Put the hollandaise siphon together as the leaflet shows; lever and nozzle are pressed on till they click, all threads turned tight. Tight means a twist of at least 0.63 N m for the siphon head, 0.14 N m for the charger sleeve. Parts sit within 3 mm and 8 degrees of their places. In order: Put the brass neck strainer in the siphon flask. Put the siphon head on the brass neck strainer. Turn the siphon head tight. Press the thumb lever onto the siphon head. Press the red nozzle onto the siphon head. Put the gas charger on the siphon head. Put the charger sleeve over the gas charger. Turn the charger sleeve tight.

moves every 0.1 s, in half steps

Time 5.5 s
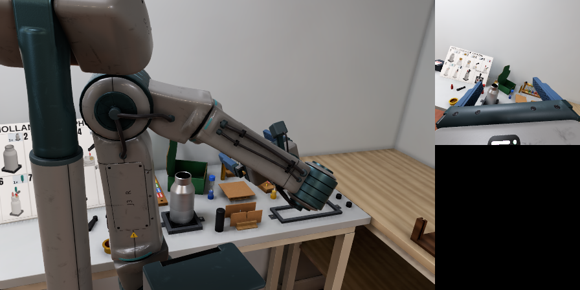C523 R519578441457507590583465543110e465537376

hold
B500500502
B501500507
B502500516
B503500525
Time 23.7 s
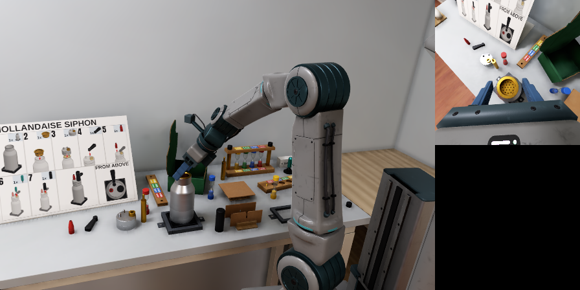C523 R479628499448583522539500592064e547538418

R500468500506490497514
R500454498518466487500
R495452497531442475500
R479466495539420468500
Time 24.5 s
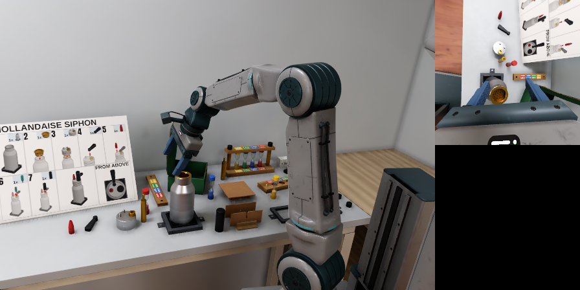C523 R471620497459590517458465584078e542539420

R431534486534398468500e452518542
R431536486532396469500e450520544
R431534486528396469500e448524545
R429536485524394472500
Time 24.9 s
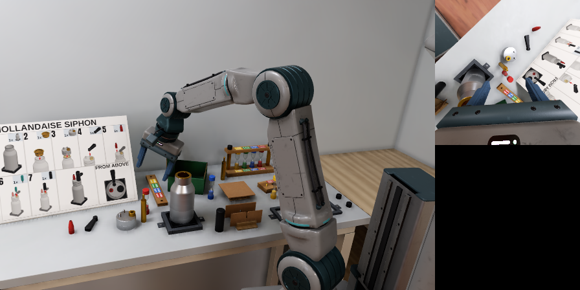C523 R456628494471595512406470516078e532543429

R431536486522394472500
R437540488518392475500
R446544488516392475500
R458554492513390478500
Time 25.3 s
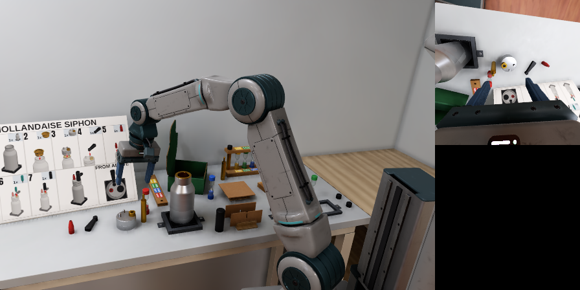C523 R443636492482598507419490443078e521550437

R469560495509390478500
R483568497505390479500
R491572495503392481500
R499568496502402486500e483538545
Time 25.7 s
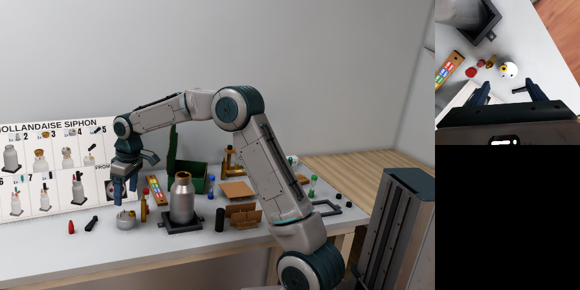C523 R438649491494600502481501402078e513559446

R502558498500416488500
R504542499498440490500
R500528500499460494500
R500514500500480498500
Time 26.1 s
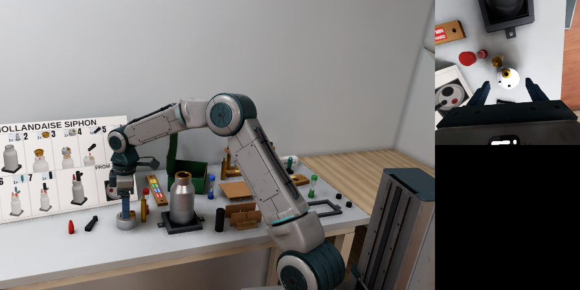C523 R439658490500600500524500403078e510564453

hold
hold
hold
R502512500
R502526500
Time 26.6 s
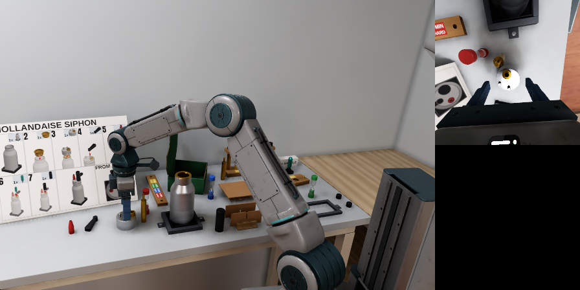C523 R439659490500600500529500404078e510565453

R500538500
R500540498
R500536498
R502528500
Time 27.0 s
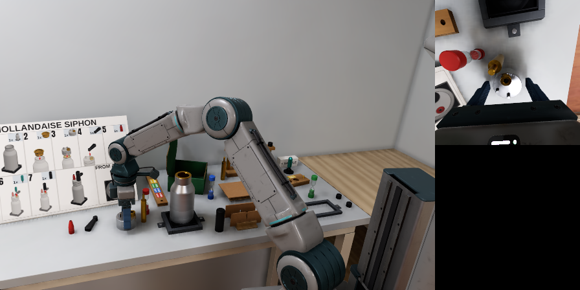C523 R439668490500600500529500404078e508567454

R500516500
hold
R500500500
hold
hold
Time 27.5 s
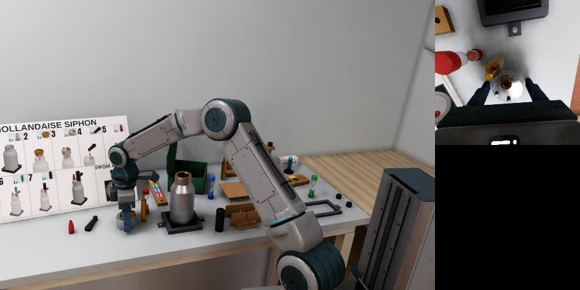C523 R439670490500600500529500404078e508568455

R500500500500500500471
hold
hold
hold
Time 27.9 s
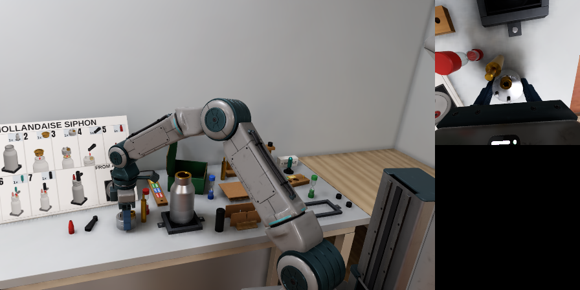C523 R439670490500600500529500404059e508568455

R500492500
R500476498
R497452496500506500500
R495430491500514500500
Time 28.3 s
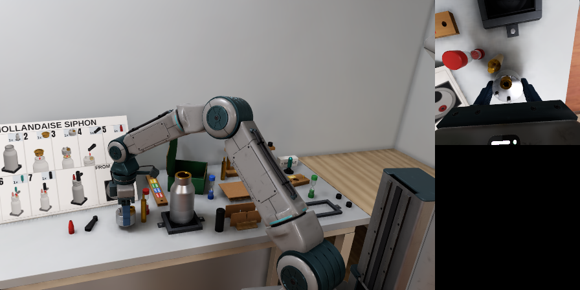C523 R439664490500600500527500404059e509566454

R490410487500520500500
R487396484500524500500
R487388482500528500500
R487384480500528500500
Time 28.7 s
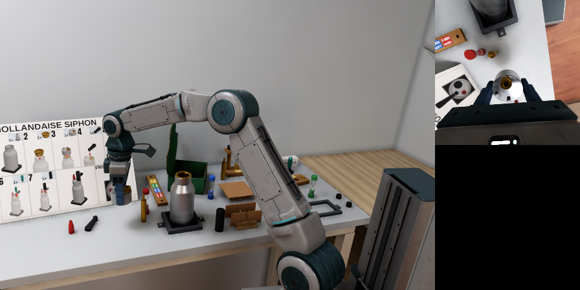C523 R436643486500600500509500400059e511560447

R496388485500528500500
R511394494500532500500
R538410510500532500500
R567430526498532500500
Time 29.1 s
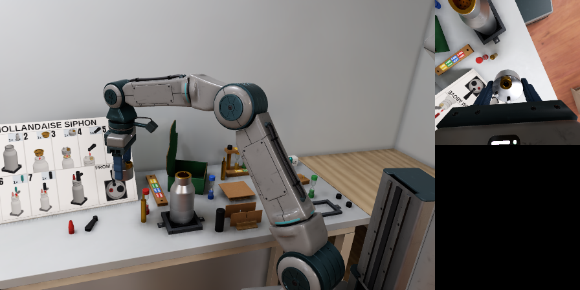C523 R440623486500600500488500401059e515555442

R589452539498530500500e558468493
R600466547500530500500e562468492
R602472547500528498500
R602474547500528498500
